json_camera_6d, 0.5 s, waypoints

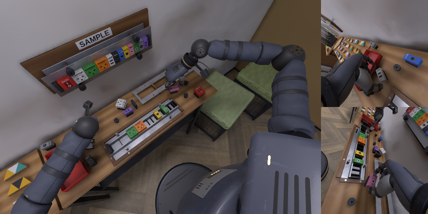R 66 -98 742, 3 48 88, -96 25 -11, 25, tips 15 18 124, 15 72 125, 6 44 64, -10 41 57, -21 40 52. L -336 157 647, 2 48 88, 99 -11 4, 44, tips 15 -6 124, 15 -88 126, 6 -44 74, -10 -40 66, -21 -39 60. Base. Camera 711, -2 -48 -88
{"right": {"position": [0.066, -0.098, 0.742], "rotation": [0.269, 0.843, -0.466, -0.963, 0.248, -0.107], "gripper": 0.025, "thumb": [0.015, 0.018, 0.124], "index": [0.015, 0.072, 0.125], "middle": [0.006, 0.044, 0.064], "ring": [-0.010, 0.041, 0.057], "little": [-0.021, 0.040, 0.052]}, "left": {"position": [-0.336, 0.157, 0.647], "rotation": [-0.119, -0.869, 0.480, 0.993, -0.113, 0.042], "gripper": 0.044, "thumb": [0.015, -0.006, 0.124], "index": [0.015, -0.088, 0.126], "middle": [0.006, -0.044, 0.074], "ring": [-0.010, -0.040, 0.066], "little": [-0.021, -0.039, 0.060]}, "base": [0.000, 0.000, 0.000]}

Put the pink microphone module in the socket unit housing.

{"right": {"position": [0.032, -0.051, 0.717], "rotation": [-0.338, 0.827, -0.450, -0.941, -0.288, 0.178], "gripper": 0.010, "thumb": [0.017, 0.038, 0.120], "index": [0.018, 0.053, 0.120], "middle": [0.006, 0.044, 0.063], "ring": [-0.011, 0.042, 0.056], "little": [-0.022, 0.042, 0.051]}, "left": {"position": [-0.336, 0.157, 0.647], "rotation": [-0.118, -0.869, 0.480, 0.993, -0.112, 0.042], "gripper": 0.044, "thumb": [0.014, -0.006, 0.124], "index": [0.015, -0.088, 0.126], "middle": [0.006, -0.043, 0.074], "ring": [-0.010, -0.040, 0.066], "little": [-0.022, -0.039, 0.059]}, "base": [0.000, 0.000, 0.000]}
